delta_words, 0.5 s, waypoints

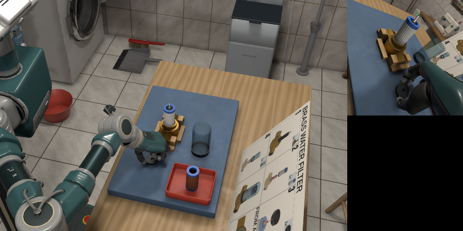R -53 1012 834, 1 100 0, 89 -1 46, 33, tips 15 22 124, 24 69 125, 6 70 125, -10 40 66, -21 39 60. Camera 1061, 1 70 71, 100 -1 0

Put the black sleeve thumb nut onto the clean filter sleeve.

R right 1 up 24 away 1 ccw 4 close 19t504535488i498482495m500481493r500500494l501501496
